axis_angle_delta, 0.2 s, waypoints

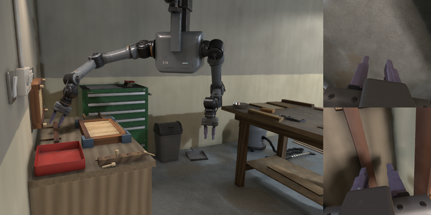R 517 -629 66, 32 -35 -88, 59 -65 48, 40. L 227 260 -8, 11 3 -99, -4 -100 -4, 35. Base. Camera 1668 421 458, -93 -30 -20, -31 95 2

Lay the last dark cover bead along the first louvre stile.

right position: 0.0 0.3 -0.1; rotation: 0.73 0.68 0.00 9.2
left position: 0.0 0.0 0.0
base: 0.0 0.0 0.0
